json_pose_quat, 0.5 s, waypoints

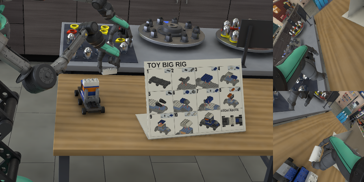R 516 114 154, 0 0 -100, 96 29 0, 38, tips 15 11 124, 15 83 125, 6 45 63, -10 42 56, -22 42 51. L 579 306 197, -1 0 -100, -98 -19 1, 49, tips 15 -3 124, 15 -90 125, 6 -44 74, -10 -40 66, -21 -39 59. Base. Camera 350 -1650 969, 15 88 -46, 99 -12 8
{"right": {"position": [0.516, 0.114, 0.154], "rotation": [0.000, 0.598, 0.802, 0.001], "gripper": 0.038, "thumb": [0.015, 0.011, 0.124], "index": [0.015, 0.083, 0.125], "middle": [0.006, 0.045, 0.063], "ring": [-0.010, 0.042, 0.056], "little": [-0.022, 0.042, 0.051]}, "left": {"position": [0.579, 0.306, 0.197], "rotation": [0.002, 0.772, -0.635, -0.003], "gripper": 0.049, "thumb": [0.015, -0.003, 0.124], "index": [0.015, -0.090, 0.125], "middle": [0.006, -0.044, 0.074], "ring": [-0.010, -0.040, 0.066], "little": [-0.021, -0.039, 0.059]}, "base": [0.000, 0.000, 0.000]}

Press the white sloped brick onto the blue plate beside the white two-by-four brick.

{"right": {"position": [0.442, 0.099, 0.158], "rotation": [-0.001, 0.641, 0.767, -0.002], "gripper": 0.023, "thumb": [0.016, 0.035, 0.121], "index": [0.017, 0.059, 0.122], "middle": [0.007, 0.044, 0.063], "ring": [-0.010, 0.044, 0.056], "little": [-0.021, 0.042, 0.051]}, "left": {"position": [0.580, 0.307, 0.197], "index": [0.015, -0.091, 0.125], "little": [-0.021, -0.039, 0.058]}}
